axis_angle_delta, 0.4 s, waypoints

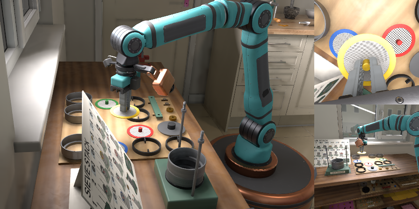R 795 158 146, 0 -1 -100, -74 -67 1, 13. Camera 1098 1099 647, -37 -82 -44, -93 37 7

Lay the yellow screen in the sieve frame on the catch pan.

position: -2.9 8.4 7.5; rotation: 0.92 0.31 0.24 0.3; gripper: 0.6
